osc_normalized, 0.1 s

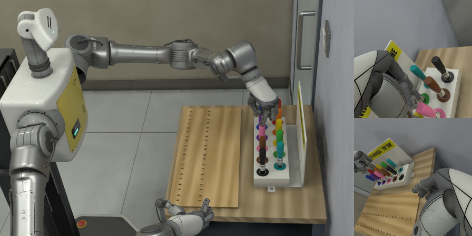R 521 -345 177, -27 91 -32, 93 16 -34, 104, tips 9 -10 133, 25 112 135, 6 113 135, -11 113 131. L 738 10 167, 0 0 -100, -70 71 0, 0, tips 22 -47 87, 18 -53 135, 6 -47 81, -11 -44 72. Base. Camera 707 -1314 1269, -14 77 -63, 99 10 -10

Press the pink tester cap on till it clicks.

[0.000, 0.000, 0.000, 0.000, 0.000, 0.000, -1.00, 0.000, 0.000, 0.000, 0.000, 0.000, 0.000, 0.000, 0.000, 0.000, 0.000, 0.000, 0.000, 0.002, 0.014, -0.039, 0.000, 0.000, 0.000, 1.00, 0.000, 0.000, 0.000, 0.000, 0.000, 0.000, 0.000, 0.000, 0.000, 0.000, 0.000, 0.000, 0.000, 0.000, 0.000]
